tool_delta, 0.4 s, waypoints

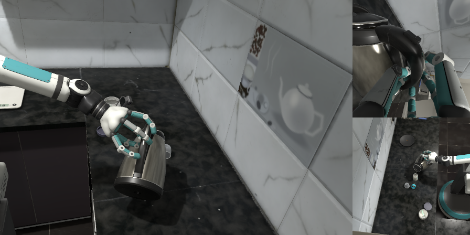R -28 584 734, 86 45 -23, -7 -33 -94, 44, tips 0 -7 145, 38 -12 147, 15 21 153, -33 48 148, -10 0 146. Camera 854, 7 55 83, 99 -12 0

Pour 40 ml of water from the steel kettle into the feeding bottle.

R511482498493498486492t500514490i492498498m497496498r502492499l512500493
